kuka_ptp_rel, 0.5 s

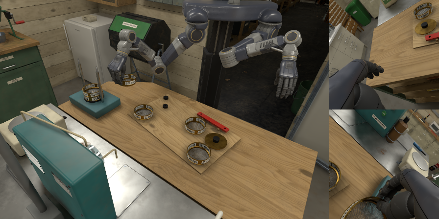R joints 91 49 -25 92 40 -99 -15, 296 -631 1032, 0 0 -100, 84 -54 0, 0, tips 16 40 124, 23 52 125, 6 51 125, -10 43 56, -22 42 51. L joints -57 74 67 119 -48 -105 -63, 451 141 1069, 0 0 -100, -94 34 0, 96, tips 15 12 123, 21 -106 124, 4 -106 125, -13 -107 122, -28 -104 102. Torso joints 605. Base. Camera 1277 -480 1593, -79 7 -61, 7 100 2

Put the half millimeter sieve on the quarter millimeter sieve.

R: PTP_REL {A1 0.01, A2 14.18, A3 4.68, A4 -26.57, A5 2.66, A6 6.81, A7 -12.90}
R: GRIP(0.3)
L: PTP_REL {A1 0.03, A2 0.00, A3 0.01, A4 -0.07, A5 0.01, A6 0.03, A7 0.03}
